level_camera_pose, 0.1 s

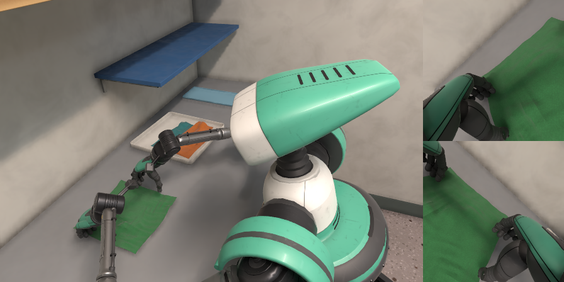R -254 711 780, 2 100 -1, -94 2 34, 72, tips 15 6 125, 21 95 126, 4 91 125, -12 92 122, -28 93 107. L -376 744 610, -1 100 1, 89 1 -47, 69, tips 15 -5 125, 21 -89 126, 4 -88 125, -12 -89 122, -27 -90 109. Base. Camera 760, -3 56 83, 100 5 0
R437678445502600499406502534072t500500500i500500500m500500500r500500500l500500500 L406686402499600501589501453069t500500500i500500500m500500500r500500500l500500500 B500500500

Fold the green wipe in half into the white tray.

R431679448500600499406500534068t500500499i500496500m500498500r500499500l500498501 L406687402499600501589502454066t501497500m500501500
